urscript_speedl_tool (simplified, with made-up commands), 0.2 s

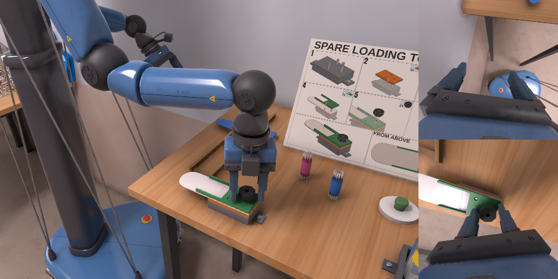R 71 458 523, 0 100 0, 100 0 -6, 45. L -130 453 1113, 55 82 -16, -51 18 -84, 94. Base. Camera 1367, -1 53 85, 100 1 0

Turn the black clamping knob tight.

right: speedl(in_tool([0.000, 0.000, 0.002, 0.00, -0.01, -2.12]), a=5)
right: rq_move(134)
left: speedl(in_tool([0.000, 0.000, 0.000, 0.00, 0.00, 0.00]), a=5)
left: rq_move(0)
set_base([0.000, 0.000, 0.00])
